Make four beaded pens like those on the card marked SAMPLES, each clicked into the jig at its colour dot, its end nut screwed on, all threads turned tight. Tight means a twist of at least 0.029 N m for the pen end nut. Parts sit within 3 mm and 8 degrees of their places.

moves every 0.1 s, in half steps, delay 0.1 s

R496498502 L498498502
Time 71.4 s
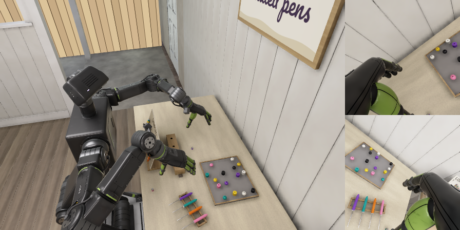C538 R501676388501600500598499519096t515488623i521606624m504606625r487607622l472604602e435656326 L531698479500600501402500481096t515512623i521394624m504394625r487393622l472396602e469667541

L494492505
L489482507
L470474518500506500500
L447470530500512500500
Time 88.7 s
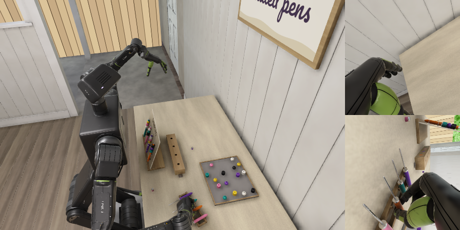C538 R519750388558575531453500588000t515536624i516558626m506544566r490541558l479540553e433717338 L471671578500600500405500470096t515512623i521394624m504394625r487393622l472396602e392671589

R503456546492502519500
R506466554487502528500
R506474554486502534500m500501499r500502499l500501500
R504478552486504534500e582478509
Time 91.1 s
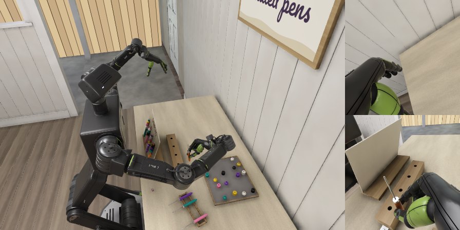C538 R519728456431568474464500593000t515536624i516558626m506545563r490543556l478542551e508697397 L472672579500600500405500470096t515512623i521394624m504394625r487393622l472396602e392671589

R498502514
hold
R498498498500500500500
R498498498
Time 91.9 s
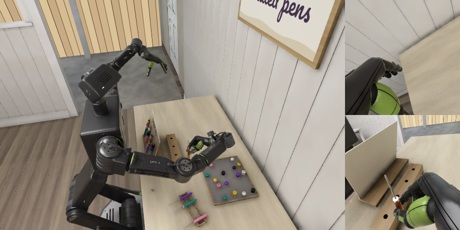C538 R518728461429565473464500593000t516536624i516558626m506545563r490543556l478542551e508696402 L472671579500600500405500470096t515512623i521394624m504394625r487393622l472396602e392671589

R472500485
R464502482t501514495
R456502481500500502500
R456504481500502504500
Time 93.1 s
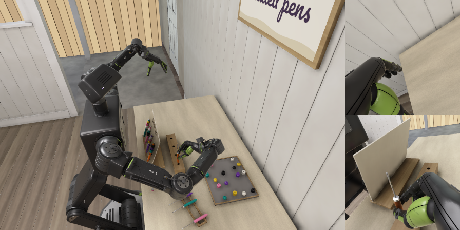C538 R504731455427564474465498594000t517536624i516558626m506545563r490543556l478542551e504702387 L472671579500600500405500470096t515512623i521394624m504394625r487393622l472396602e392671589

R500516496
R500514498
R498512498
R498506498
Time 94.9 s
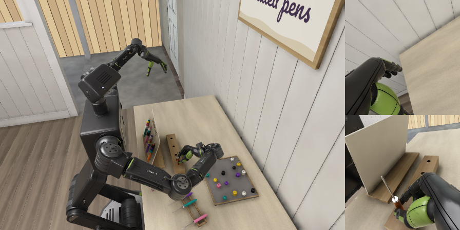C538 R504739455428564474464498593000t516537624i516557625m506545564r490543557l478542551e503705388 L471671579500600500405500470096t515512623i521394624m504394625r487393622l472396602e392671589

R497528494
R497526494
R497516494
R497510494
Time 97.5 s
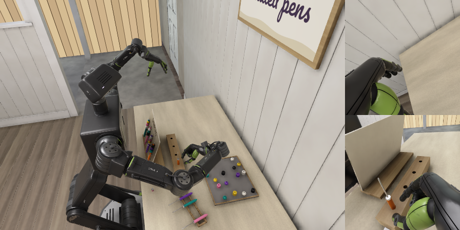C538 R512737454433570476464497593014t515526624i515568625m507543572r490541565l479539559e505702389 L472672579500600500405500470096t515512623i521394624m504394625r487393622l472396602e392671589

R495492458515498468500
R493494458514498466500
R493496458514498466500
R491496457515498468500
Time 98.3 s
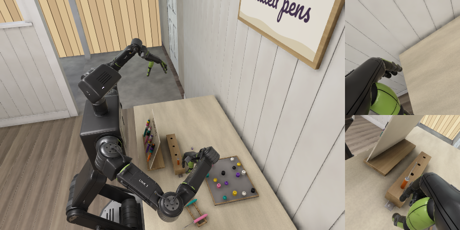C538 R512737437476597492459497591014t515526624i515567625m507543574r490541566l479539559e493697359 L472671579500600500405500470096t515512623i521394624m504394625r487393622l472396602e392671589

R489500459516498468500
R487500459515498468500
R487502457515498468500
R489502457514498466500
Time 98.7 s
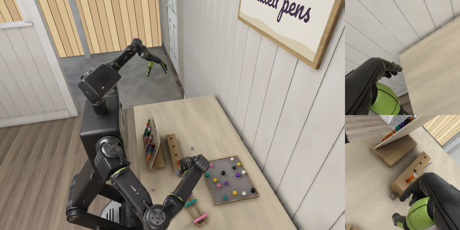C538 R511737428500600504457497590014t515526624i515567625m507543574r490541566l479539559e481694346 L472671579500600500405500470096t515512623i521394624m504394625r487393622l472396602e392671589

R489504459514498466500
R489504459514498466500
R489506459516498468500
R489508459516498468500
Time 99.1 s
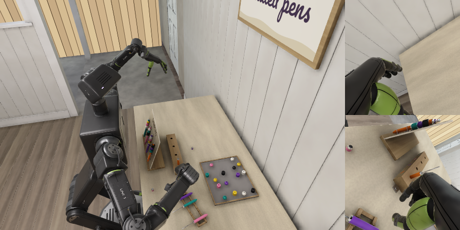C538 R510738420525596515455498589014t515526624i515567625m507543574r490541566l479539559e466687334 L472671578500600500405500470096t515512623i521394624m504394625r487393622l472396602e392671589

R489510459514498466500
R490512461514496466500
R492514465513498470500
R494518466511498477500
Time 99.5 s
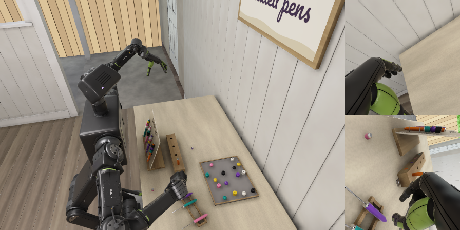C538 R509740412547584526453499588014t515526624i515567625m507543574r490541566l479539559e452675328 L471671578500600500405500470096t515512623i521394624m504394625r487393622l472396602e392671589

R495522474506498483500
R498522482503500490500
R499512492
hold
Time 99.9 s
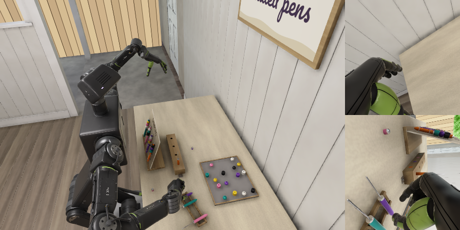C538 R508744406558576531453500588014t515526624i515567625m507543574r490541566l479539559e447670327 L471671578500600500405500470096t515512623i521394624m504394625r487393622l472396602e392671589

hold
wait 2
R502500502
hold
hold
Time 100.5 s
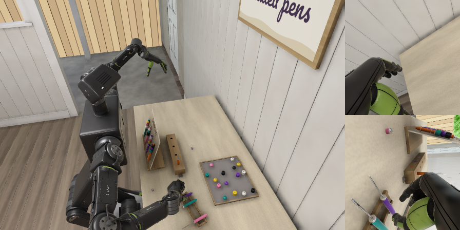C538 R508745406558575531453500588014t515526624i515567625m507543574r490541566l479539559e447670327 L471671578500600500405500470096t515512623i521394624m504394625r487393622l472396602e392671589

hold
R500506502
R498514502500498502500
R498524502
R500528500
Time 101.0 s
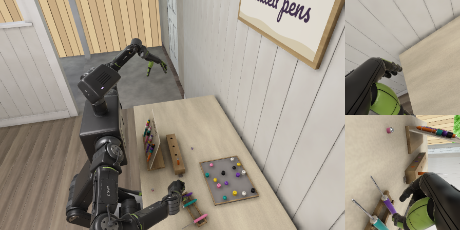C538 R508746407557576531452500588014t515526624i515567625m507543574r490541566l479539559e448672327 L471671578500600500405500470096t515512623i521394624m504394625r487393622l472396602e392671589

R500526500
R500518500
hold
hold
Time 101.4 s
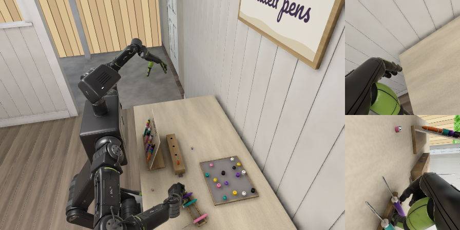C538 R509752407557576531452500588014t515526624i515567625m507543574r490541566l479539559e450674327 L471671578500600500405500470096t515512623i521394624m504394625r487393622l472396602e392671589

R500500500
hold
Rt500504500i500496500
hold
Ri500496500
Rt500503500i501495500
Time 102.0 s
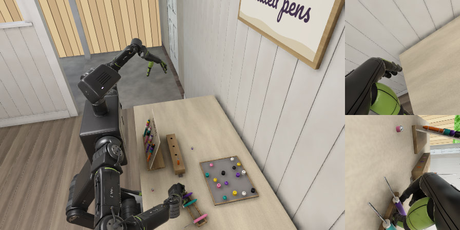C538 R509752407557576531452500588010t515529624i515565625m507543574r490541566l479539559e450675327 L471671578500600500405500470096t515512623i521394624m504394625r487393622l472396602e392671589

Rt500503500
Ri501495500
Rt500503500i500495500
Rt500503500
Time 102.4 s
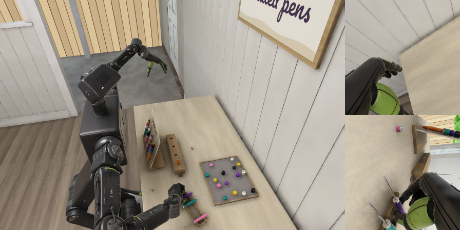C538 R509752407557576531452500588005t515532624i516560625m507543574r490541566l479539559e450675327 L471671578500600500405500470096t515512623i521394624m504394625r487393622l472396602e392671589

Rt500503500i500499500
Rt500502500i501497499
Rt500507498i501491497m500500498r500500498l500501499
Rt501512496i502486495m500500497r500500497l501500497
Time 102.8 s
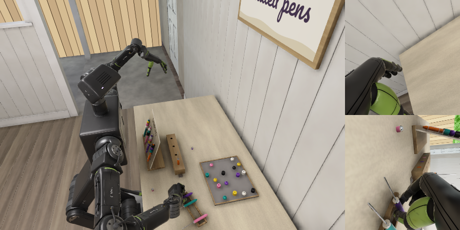C538 R508752407557576531452500588002t515534624i516558626m507543574r490541566l479539559e450675327 L471671578500600500405500470096t515512623i521394624m504394625r487393622l472396602e392671589

R500496500t501513495i502486494
R500488500t501514496i502485495m500500497r500500497l501501497
R500476502i502486495m500500497r500500497l501501497
R502462516497502506500m500500497
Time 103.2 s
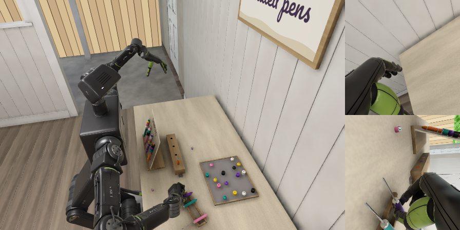C538 R508750407557576531452500588001t515534624i516556625m507544571r490541563l479539556e450674327 L471671578500600500405500470096t515512623i521394624m504394625r487393622l472396602e392671589

R506456532495502513500t501514495m500500497r500500497l500500498
R507460543493502523500
R510468549489504531500m500500497r500500497l500500498
R512474551488508534500
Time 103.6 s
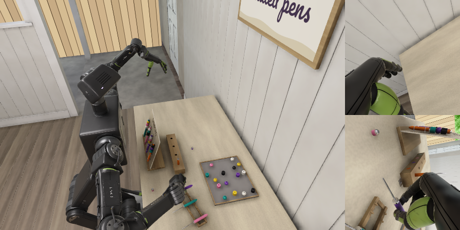C538 R509742414547584527453498588001t515534624i516556625m507544567r491541559l479540553e452676328 L471671578500600500405500470096t515512623i521394624m504394625r487393622l472396602e392671589

R514478551488508536500m500500497r499501498l500501498
R512478551488508536500
R510480551488506536500
R510482553488506536500t502514496m500501498r500501499l500501499
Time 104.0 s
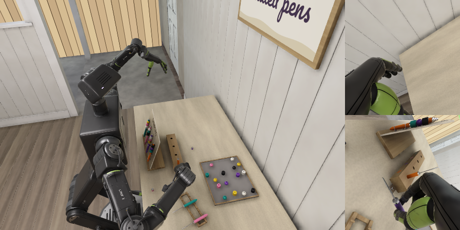C538 R510738425525595516459495591001t515534624i516556625m507544564r490541557l479541551e466689334 L472671578500600500405500470096t515512623i521394624m504394625r487393622l472396602e392671589

R510484553488506536500
R510484551488506536500
R510484551488506536500t502514495r500501499
R510486551488506534500
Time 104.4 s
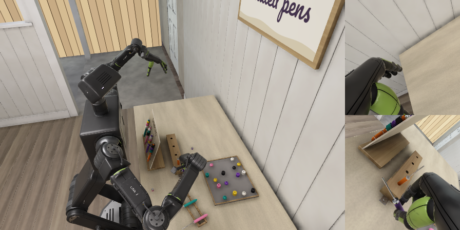C538 R512735436499600507464493593001t515534624i516556625m507545563r490542556l478542551e482696347 L472671579500600500405500470096t515512623i521394624m504394625r487393622l472396602e392671589

R510486553488506534500
R510488551488506534500
R508488551488506536500
R508488551488506536500
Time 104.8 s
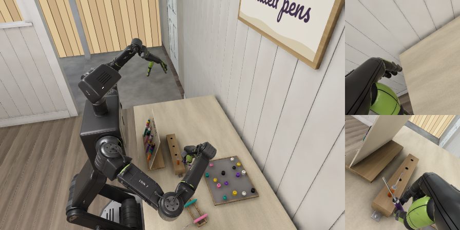C538 R513733447473596498470494595001t515534624i516556625m507545563r490543556l478542550e495699363 L472671579500600500405500470096t515512623i521394624m504394625r487393622l472396602e392671589

R510488551488506534500
R510490549488506534500
R508490549488506534500
R508492549488506534500
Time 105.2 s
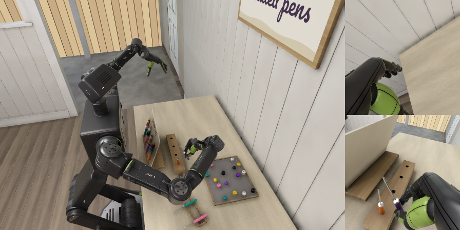C538 R514730459448585490476496597001t515534624i516556625m507545563r490543556l478542550e503699379 L472671579500600500405500470096t515512623i521394624m504394625r487393622l472396602e392671589

R508492551490506533500
R508494551491504531500
R508496549493504525500
R505498540494502515500
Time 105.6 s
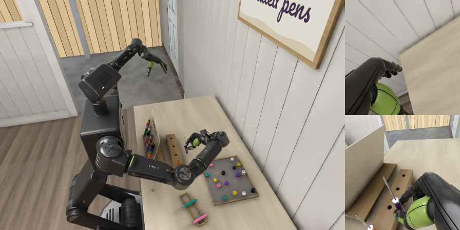C538 R515728470429569486480499598001t515534624i516556625m507545563r490543556l478542550e507700396 L472671579500600500405500470096t515512623i521394624m504394625r487393622l472396602e392671589

R501500526
R499500510500500500500
R498500500500502500500
hold
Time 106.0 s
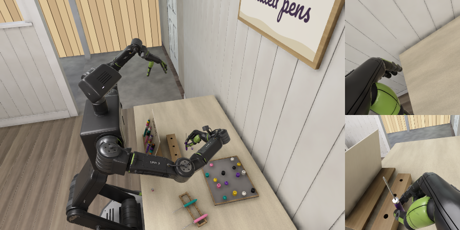C538 R516728475425565485480500598001t515534624i516556625m507545563r490543556l478542550e507699405 L472671579500600500405500470096t515512623i521394624m504394625r487393622l472396602e392671589

hold
hold
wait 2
R498498496
hold
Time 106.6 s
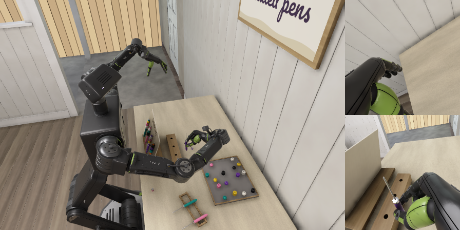C538 R516728475425565485481500598001t515534624i516556625m507545563r490543556l478542550e507699405 L472671579500600500405500470096t515512623i521394624m504394625r487393622l472396602e392671589

hold
hold
R489498495
R477498493
R459498491502500502500
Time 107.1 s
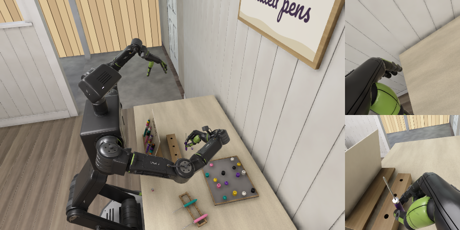C538 R515728475425565485481500598001t515534624i516556625m507545563r490543556l478542550e507700404 L472671579500600500405500470096t515512623i521394624m504394625r487393622l472396602e392671589

R444500488502500504500
R442506486
R451510490500500504500
R467518494
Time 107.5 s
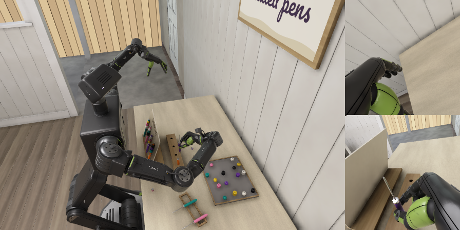C538 R505729473424564486481499598001t515534624i516556625m507545563r490543556l478542550e505703395 L472671579500600500405500470096t515512623i521394624m504394625r487393622l472396602e392671589

R485524496
R496524496
R500518498
R500508498
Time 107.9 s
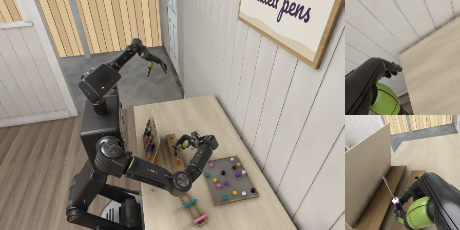C538 R500734472423563486481499598001t515534624i516556625m507545563r490543556l478542550e503707393 L472671579500600500405500470096t515512623i521394624m504394625r487393622l472396602e392671589

hold
hold
R498506496502500498500t503518493i503483493l500500501
R498516496t504528488i505473487m500500501r500500501
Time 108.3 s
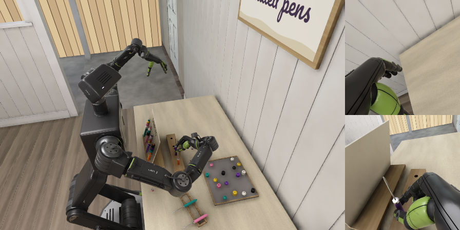C538 R501736472423563486481499598001t515534624i516556625m507545563r490543556l478542550e503707393 L472671579500600500405500470096t515512623i521394624m504394625r487393622l472396602e392671589

R498520496502500496500t505534483i507468482
R500522498t505534483i507467481r500501500
R500526498
R498524498500500498500m500500499
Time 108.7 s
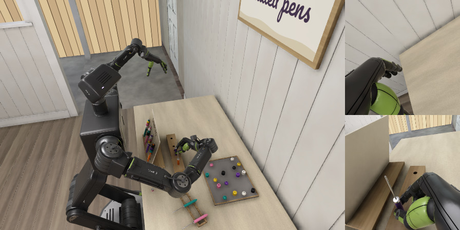C538 R501740472425564487481498598000t516536623i516556625m507545564r490543557l478542551e503708393 L471671579500600500405500470096t515512623i521394624m504394625r487393622l472396602e392671589

R498526496
R499526494
hold
hold
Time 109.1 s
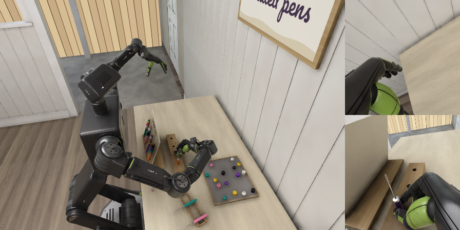C538 R501743472425565487481497598000t518536624i517556625m507545563r490543556l478542551e502710393 L472671579500600500405500470096t515512623i521394624m504394625r487393622l472396602e392671589

hold
R498500496
R498494496t502533484i507467481
R500494496
R500496496t502530485i506469483l500500499
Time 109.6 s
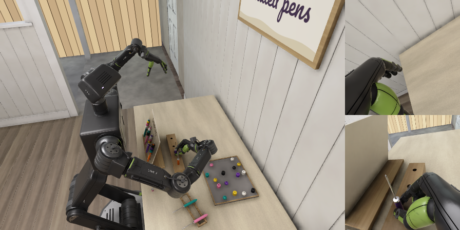C538 R500743472425565487481498598000t516536624i516556625m507545563r490543556l478542551e502710393 L472672579500600500405500470096t515512623i521394624m504394625r487393622l472396602e392671589

Rt503532484i507468482
Rt504533483i507467481
Rt503526489i505474487
Rt501509497i502491497
R500494498t500499500i500501500
Rt500497500i500503500
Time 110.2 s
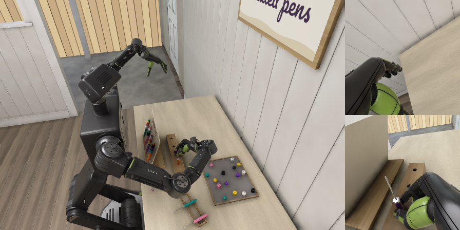C538 R501742472425565487481498598001t516535624i516557626m507545563r490544556l478542550e502710393 L472671579500600500405500470096t515512623i521394624m504394625r487393622l472396602e392671589

Rt500495500i499504500
Rt500491500i499510499m500499505r500498503l501499503
Rt500493500m500499504r500499503l501497504
Ri499506500m499499508r500498506l501498506
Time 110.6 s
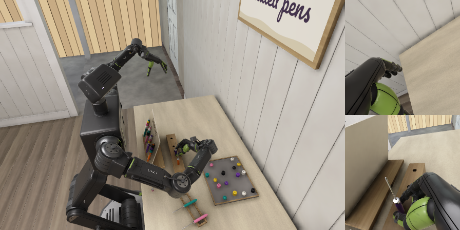C538 R501742472425565487481498598011t515528624i516564625m507544565r490542558l478541552e502709393 L472671579500600500405500470096t515512623i521394624m504394625r487393622l472396602e392671589

R506496499t500499500m499500504r500499503l500499503
R516490500m500501504l500500502
R530482501m500500502r500498503l500500502
R540478495500500498500m500500502
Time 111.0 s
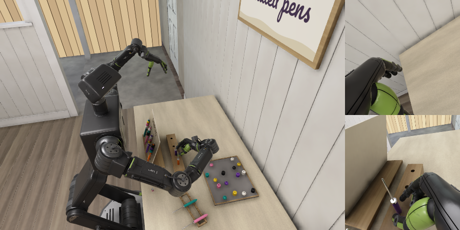C538 R503741472425565487481498598016t515526624i515568626m506544570r490541562l478539556e503709394 L472671579500600500405500470096t515512623i521394624m504394625r487393622l472396602e392671589

R537478472503498492500m500500502r500499503
R530482444506498485500m500500502r500500502l501500502
R522488427507496475500m500500502
R514490424511494469500m500500502
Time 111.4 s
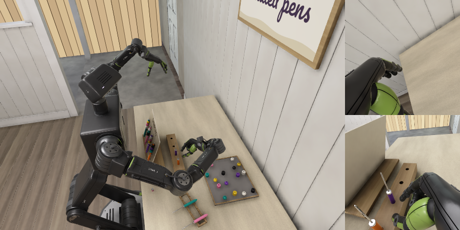C538 R511737465431571488480497598015t515526624i515568626m506544573r490540565l479539558e504704392 L472672579500600500405500470096t515512623i521394624m504394625r487393622l472396602e392671589

R510492426512494466500
R508494429512496464500
R506496427512494464500
R504496425512494464500
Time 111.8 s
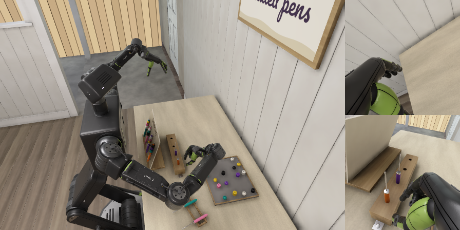C538 R515737450453588493475494597015t515526624i515568626m507544574r490540566l479539559e501701375 L472671579500600500405500470096t515512623i521394624m504394625r487393622l472396602e392671589

R504496425512494466500
R504498425512494466500
R504498425512494464500
R502498425512494464500
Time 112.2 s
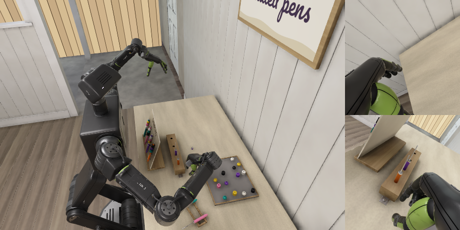C538 R517737434477597500468493595015t515526624i515568626m507544574r490540566l479539559e492698358 L472671579500600500405500470096t515512623i521394624m504394625r487393622l472396602e392671589

R502500425512494466500
R502500425512494466500
R502502425512496464500
R502502425512496464500
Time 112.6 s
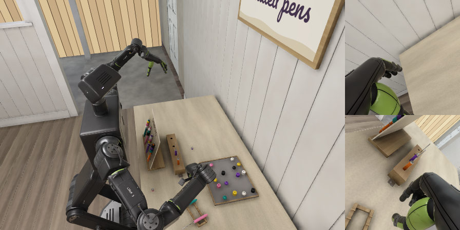C538 R519737418504600509463493593015t515526624i515568626m507544574r490540566l479539559e478693343 L472671579500600500405500470096t515512623i521394624m504394625r487393622l472396602e392671589

R502504425512494464500
R502504425512494466500
R502506425512494466500
R504508427512494464500
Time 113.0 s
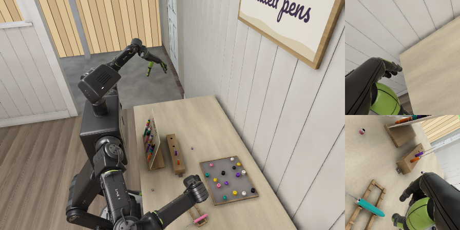C538 R521738403529594519458495591015t515526624i515568625m507544574r490540566l479539559e462685332 L472671578500600500405500470096t515512623i521394624m504394625r487393622l472396602e392671589

R504510427512494464500
R504512425510494465500
R504516427509494469500
R506520431507496475500
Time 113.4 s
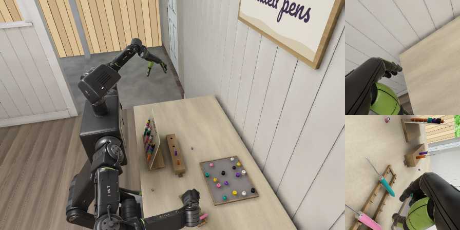C538 R523740387551582528454499589015t515526624i515568625m507544574r490540566l479539559e450673327 L471671578500600500405500470096t515512623i521394624m504394625r487393622l472396602e392671589

R506522449504498485500
R503520473
R501512492
R500504498
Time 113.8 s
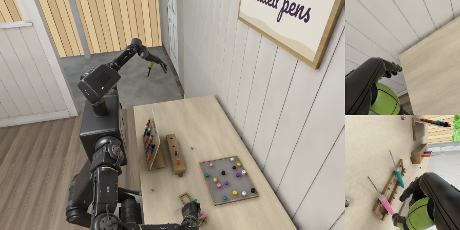C538 R524744378557576531452500588015t515526624i515568625m507544574r490540566l479539559e448670327 L471671578500600500405500470096t515512623i521394624m504394625r487393622l472396602e392671589

hold
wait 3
R500498502
R502498504
hold
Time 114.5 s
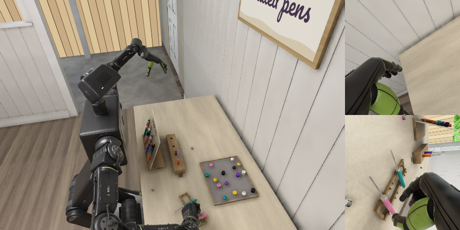C538 R524745378557576531452500588015t515526624i515568625m507544574r490540566l479539559e448671327 L471671578500600500405500470096t515512623i521394624m504394625r487393622l472396602e392671589

hold
hold
R498506500
R498514500
R498524500502500500500
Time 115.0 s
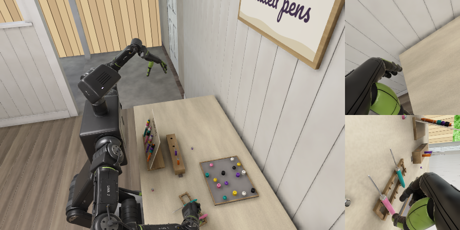C538 R524745378557576531452501588015t515526624i515568625m507544574r490540566l479539559e448671327 L471671578500600500405500470096t515512623i521394624m504394625r487393622l472396602e392671589

R498528500
R500526500
R500518500
R500510500
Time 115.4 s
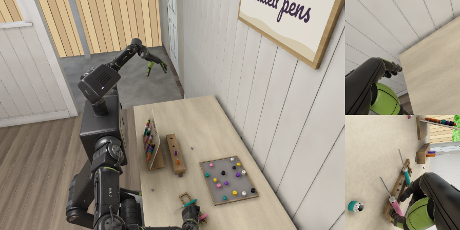C538 R524751378557576531452500588015t515526624i515568625m507544574r490540566l479539559e450674327 L471671578500600500405500470096t515512623i521394624m504394625r487393622l472396602e392671589

hold
hold
hold
Rt500503501i501495500
hold
